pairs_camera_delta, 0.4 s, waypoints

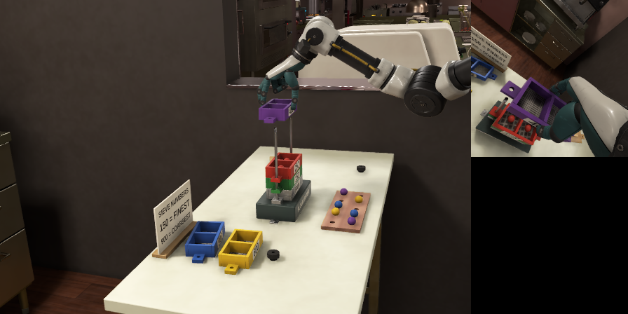R 123 -143 1455, 4 95 31, -95 -6 32, 67, tips 15 11 124, 23 94 127, 6 93 125, -11 43 56, -22 42 50. Base. Camera 1375, -5 -95 -31

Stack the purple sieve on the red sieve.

position x=+0 y=+0 z=+2 rotation rx=+0.0 ry=+0.0 rz=-0.1 grip=-15 thumb thumb_x=+1 thumb_y=+30 thumb_z=-6 index index_x=+0 index_y=-10 index_z=+1 middle middle_x=+0 middle_y=-21 middle_z=-3 ring ring_x=+0 ring_y=+0 ring_z=+0 little little_x=+1 little_y=-1 little_z=+0 | base forward=+1 left=+3 turn_left=-1.2
